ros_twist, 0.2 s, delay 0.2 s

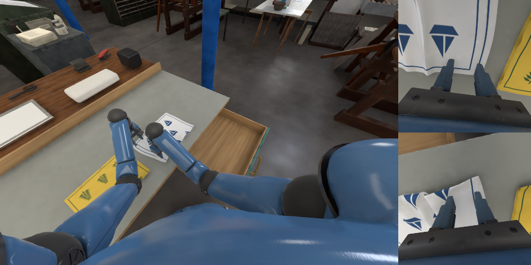R 471 118 858, 4 4 -100, -71 71 0, 39. L 584 268 858, 2 -3 -100, -71 71 -4, 41. Base. Head -11 55. Camera 101 -14 1542, 56 -11 -82, -20 -98 0

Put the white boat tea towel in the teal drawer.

right_twist: {linear: {x: 0.000, y: 0.000, z: 0.000}, angular: {x: 0.00, y: 0.00, z: 0.00}}
right_gripper: {position: 0.039}
left_twist: {linear: {x: -0.002, y: 0.001, z: -0.002}, angular: {x: 0.00, y: 0.00, z: 0.00}}
left_gripper: {position: 0.041}
cmd_vel: {linear: {x: 0.000, y: 0.000}, angular: {z: 0.00}}
head: {pan: 0.00, tilt: 0.00}
